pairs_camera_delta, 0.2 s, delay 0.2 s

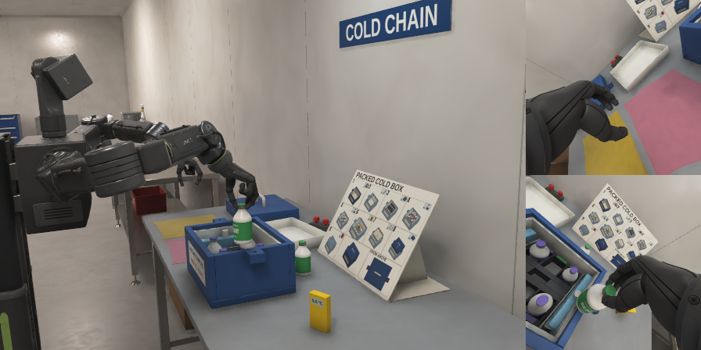R -53 75 1258, 4 98 18, 94 -10 33, 14, tips 13 24 104, 20 52 105, 5 51 105, -8 35 47, -18 35 42. L -261 27 1766, 4 98 18, -94 10 -33, 39, tips 12 -14 105, 20 -65 105, 5 -66 105, -8 -34 55, -18 -33 50. Base. Camera 563, -4 -98 -18

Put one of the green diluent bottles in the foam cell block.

R: position x=-43 y=-11 z=+65 rotation rx=+0.2 ry=-0.1 rz=+0.2 grip=-14 thumb thumb_x=+0 thumb_y=+18 thumb_z=-6 index index_x=-2 index_y=-9 index_z=-3 middle middle_x=+0 middle_y=-9 middle_z=-4 ring ring_x=+0 ring_y=+0 ring_z=+0 little little_x=+0 little_y=+0 little_z=+0 | L: position x=+0 y=+0 z=+0 grip=-1 thumb thumb_x=+0 thumb_y=+0 thumb_z=+0 index index_x=+0 index_y=+0 index_z=+0 middle middle_x=+0 middle_y=+0 middle_z=+0 little little_x=+0 little_y=+0 little_z=+0 | base forward=+0 left=+0 turn_left=+0.0
